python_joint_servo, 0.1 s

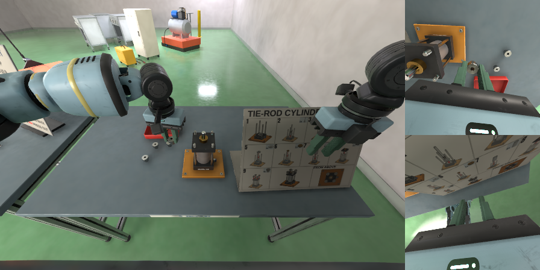R joints 124 65 -80 120 101 -102 -119, 417 -309 220, 0 0 -100, -9 -100 -1, 30. L joints 127 29 -98 97 96 -84 57, 520 113 156, 5 -1 -100, 19 98 0, 25. Torso joints 415. Base. Head 0 45. Camera 191 1 504, 71 0 -71, 0 -100 0
right.servo_j([2.156, 1.139, -1.400, 2.091, 1.768, -1.788, -2.074])
right.gripper.move(0.030)
left.servo_j([2.209, 0.501, -1.712, 1.691, 1.681, -1.475, 0.990])
left.gripper.move(0.025)
torso.move(0.415)
base.move(0.000, 0.000, 0.000)
head.move(0.005, 0.786)

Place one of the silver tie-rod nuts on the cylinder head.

right.servo_j([2.151, 1.139, -1.403, 2.091, 1.764, -1.784, -2.076])
left.servo_j([2.276, 0.410, -1.687, 1.660, 1.759, -1.529, 1.483])
left.gripper.move(0.018)
torso.move(0.416)
